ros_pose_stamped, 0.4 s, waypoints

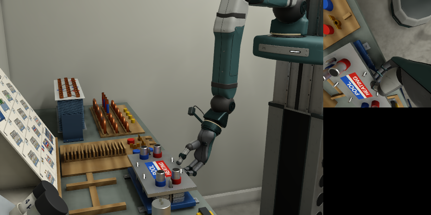R 623 65 60, 97 5 -23, -24 9 -97, 11, tips 17 39 121, 20 65 124, 4 64 125. Base. Camera 1247 824 526, -57 -78 -28, -81 59 0
pose: {position: {x: 0.6229, y: 0.0649, z: 0.0601}, orientation: {x: -0.542, y: 0.568, z: -0.402, w: 0.471}}
gripper: {position: 0.0105}
thumb: {thumb_x: 0.0174, thumb_y: 0.0388, thumb_z: 0.1213}
index: {index_x: 0.0197, index_y: 0.0651, index_z: 0.1243}
middle: {middle_x: 0.0043, middle_y: 0.0636, middle_z: 0.1251}
base: {forward: 0.0000, left: 0.0000, turn_left: 0.000}

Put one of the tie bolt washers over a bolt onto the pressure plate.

pose: {position: {x: 0.5926, y: 0.0764, z: 0.0948}, orientation: {x: -0.550, y: 0.560, z: -0.396, w: 0.477}}
gripper: {position: 0.0186}
thumb: {thumb_x: 0.0159, thumb_y: 0.0307, thumb_z: 0.1233}
index: {index_x: 0.0207, index_y: 0.0647, index_z: 0.1253}
middle: {middle_x: 0.0043, middle_y: 0.0659, middle_z: 0.1257}
base: {forward: 0.0001, left: 0.0000, turn_left: 0.000}
